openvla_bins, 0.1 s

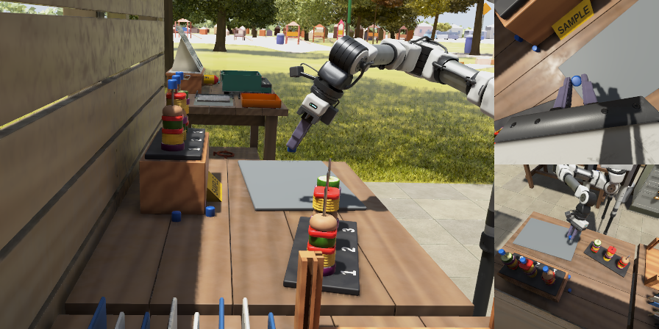R 106 -51 1161, -47 79 39, 34 -24 91, 19. Base. Camera 403, 3 -96 -26

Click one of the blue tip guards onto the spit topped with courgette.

138 128 107 128 125 128 0 128 128 128
